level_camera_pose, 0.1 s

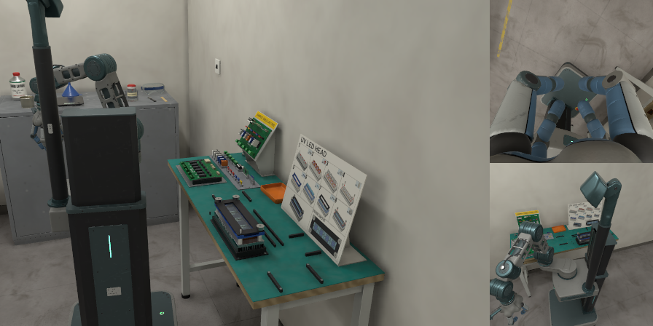R -814 644 1846, 0 100 0, 100 0 8, 38, tips 0 -29 158, 28 0 157, 0 28 157, -29 0 157. Base. Camera 792, 1 36 93, 100 -3 0
R296661711500600500600500508038t500500500i500500500m500500500r500500500 B500500500

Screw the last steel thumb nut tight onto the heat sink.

Rt500499500i501500500 B543500500
